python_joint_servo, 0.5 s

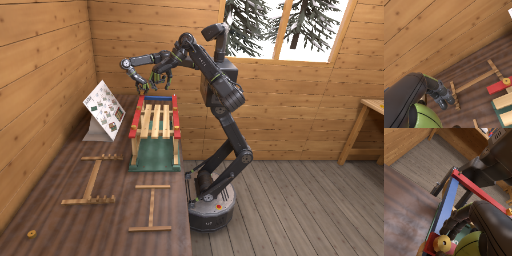R joints 94 24 -102 52 121 -114 -144, 502 -212 221, -1 1 -100, -100 10 1, 23, tips 15 27 124, 24 64 126, 7 65 125, -10 40 66, -21 39 60. L joints 156 82 -109 114 92 -100 38, 364 403 479, 1 0 -100, -99 -17 -1, 33, tips 16 -23 124, 24 -71 126, 7 -71 125, -10 -40 66, -21 -39 60. Torso joints 455. Base. Camera 355 1404 831, -13 -87 -48, -99 10 7
right.servo_j([1.632, 0.411, -1.787, 0.904, 2.114, -1.991, -2.512])
right.gripper.move(0.023)
right.move_thumb(0.015, 0.027, 0.124)
right.move_index(0.024, 0.064, 0.126)
right.move_middle(0.007, 0.065, 0.125)
right.move_ring(-0.010, 0.040, 0.066)
right.move_little(-0.021, 0.039, 0.060)
left.servo_j([2.719, 1.432, -1.897, 1.982, 1.608, -1.753, 0.665])
left.gripper.move(0.033)
left.move_thumb(0.016, -0.023, 0.124)
left.move_index(0.024, -0.071, 0.126)
left.move_middle(0.007, -0.071, 0.125)
left.move_ring(-0.010, -0.040, 0.066)
left.move_little(-0.021, -0.039, 0.060)
torso.move(0.455)
base.move(0.000, 0.000, 0.000)

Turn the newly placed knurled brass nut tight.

right.servo_j([1.629, 0.409, -1.780, 0.894, 2.104, -1.997, -2.488])
right.gripper.move(0.006)
right.move_thumb(0.015, 0.033, 0.123)
right.move_index(0.023, 0.060, 0.124)
right.move_middle(0.007, 0.063, 0.124)
right.move_ring(-0.010, 0.040, 0.063)
right.move_little(-0.020, 0.039, 0.057)
left.servo_j([2.718, 1.429, -1.897, 1.982, 1.609, -1.751, 0.666])
left.move_thumb(0.016, -0.023, 0.125)
left.move_index(0.024, -0.071, 0.125)
left.move_middle(0.006, -0.071, 0.126)
left.move_ring(-0.010, -0.041, 0.065)
left.move_little(-0.021, -0.039, 0.059)
